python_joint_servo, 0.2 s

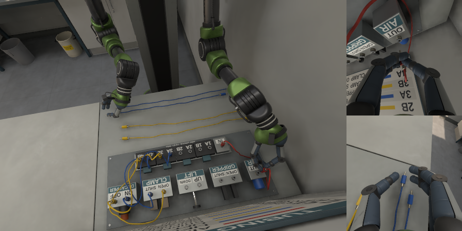R joints -19 -22 125 144 75 -20, 367 -292 58, -1 -74 -67, -91 -27 30, 21, tips 0 -19 146, 12 18 147, -12 19 147. L joints 3 16 91 145 48 81, 745 279 127, 69 -12 -72, 42 87 26, 0, tips 0 3 142, 12 1 143, -12 -14 147. Torso joints 629. Base. Camera 813 -20 707, -48 4 -87, 17 98 -5
right.servo_j([-0.328, -0.390, 2.186, 2.518, 1.311, -0.350])
right.gripper.move(0.021)
right.move_thumb(0.000, -0.019, 0.146)
right.move_index(0.012, 0.018, 0.147)
right.move_middle(-0.012, 0.019, 0.147)
left.servo_j([0.047, 0.288, 1.588, 2.524, 0.842, 1.414])
left.gripper.move(0.000)
left.move_thumb(0.000, 0.003, 0.142)
left.move_index(0.012, 0.001, 0.143)
left.move_middle(-0.012, -0.014, 0.147)
torso.move(0.629)
base.move(0.000, 0.000, 0.000)

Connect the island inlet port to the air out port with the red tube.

right.servo_j([-0.330, -0.390, 2.184, 2.516, 1.312, -0.347])
right.move_index(0.012, 0.019, 0.147)
left.servo_j([0.055, 0.272, 1.568, 2.507, 0.784, 1.444])
left.move_thumb(0.000, -0.009, 0.136)
left.move_index(0.012, 0.006, 0.140)
left.move_middle(-0.012, 0.004, 0.140)
